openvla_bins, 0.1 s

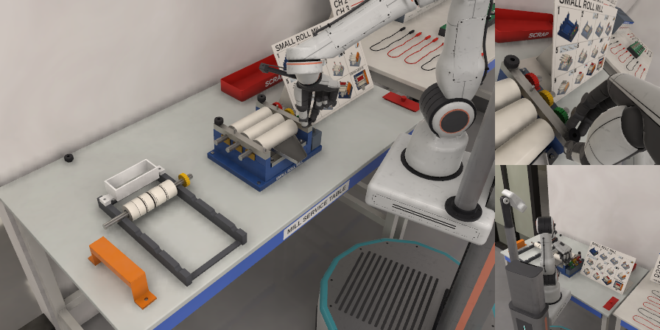R 176 -139 1477, 0 77 63, 43 -57 70, 18, tips 21 47 176, 34 86 178, 8 86 178, -14 57 89, -30 56 81. Base. Camera 1762, 0 -78 -63

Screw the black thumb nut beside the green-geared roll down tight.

128 128 128 128 139 137 5 128 128 128 128 128 128 128 128 128 128 128 127 128 128 128 128 128 128
